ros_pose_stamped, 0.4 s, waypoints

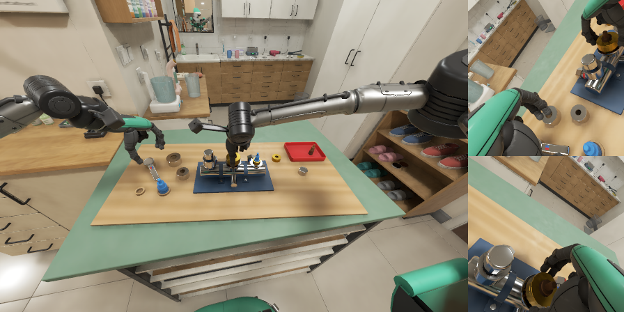R 513 -98 976, 1 1 -100, 97 -24 0, 52, tips 16 13 125, 24 80 125, 6 80 125, -10 40 66, -22 40 59. L 517 152 1033, 0 0 -100, -81 58 0, 58, tips 15 -10 124, 24 -83 125, 6 -83 125, -10 -41 66, -21 -39 60. Base. Head -11 36. Camera 128 -17 1333, 73 -16 -67, -19 -98 2
right_pose: {position: {x: 0.5128, y: -0.0979, z: 0.9762}, orientation: {x: -0.786, y: -0.618, z: -0.005, w: 0.000}}
right_gripper: {position: 0.0515}
right_thumb: {thumb_x: 0.0155, thumb_y: 0.0132, thumb_z: 0.1246}
right_index: {index_x: 0.0240, index_y: 0.0795, index_z: 0.1253}
right_middle: {middle_x: 0.0065, middle_y: 0.0799, middle_z: 0.1253}
right_ring: {ring_x: -0.0103, ring_y: 0.0405, ring_z: 0.0656}
right_little: {little_x: -0.0219, little_y: 0.0396, little_z: 0.0593}
left_pose: {position: {x: 0.5167, y: 0.1521, z: 1.0326}, orientation: {x: 0.457, y: -0.890, z: 0.002, w: 0.001}}
left_gripper: {position: 0.0582}
left_thumb: {thumb_x: 0.0151, thumb_y: -0.0099, thumb_z: 0.1244}
left_index: {index_x: 0.0240, index_y: -0.0828, index_z: 0.1253}
left_middle: {middle_x: 0.0063, middle_y: -0.0834, middle_z: 0.1254}
left_ring: {ring_x: -0.0096, ring_y: -0.0406, ring_z: 0.0661}
left_little: {little_x: -0.0210, little_y: -0.0395, little_z: 0.0598}
base: {forward: 0.0000, left: 0.0000, turn_left: 0.000}
head: {pan: -0.197, tilt: 0.635}

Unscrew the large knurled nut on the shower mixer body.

right_pose: {position: {x: 0.5113, y: -0.0974, z: 0.9752}, orientation: {x: -0.978, y: -0.208, z: -0.002, w: 0.000}}
right_gripper: {position: 0.0518}
right_thumb: {thumb_x: 0.0155, thumb_y: 0.0134, thumb_z: 0.1246}
right_index: {index_x: 0.0240, index_y: 0.0789, index_z: 0.1253}
right_middle: {middle_x: 0.0065, middle_y: 0.0800, middle_z: 0.1252}
right_ring: {ring_x: -0.0104, ring_y: 0.0405, ring_z: 0.0656}
right_little: {little_x: -0.0217, little_y: 0.0396, little_z: 0.0594}
left_pose: {position: {x: 0.5165, y: 0.1521, z: 1.0321}, orientation: {x: 0.456, y: -0.890, z: 0.003, w: 0.001}}
left_gripper: {position: 0.0588}
left_thumb: {thumb_x: 0.0151, thumb_y: -0.0100, thumb_z: 0.1244}
left_index: {index_x: 0.0240, index_y: -0.0830, index_z: 0.1253}
left_middle: {middle_x: 0.0063, middle_y: -0.0836, middle_z: 0.1254}
left_ring: {ring_x: -0.0096, ring_y: -0.0406, ring_z: 0.0655}
left_little: {little_x: -0.0208, little_y: -0.0395, little_z: 0.0599}
base: {forward: 0.0000, left: 0.0001, turn_left: 0.000}
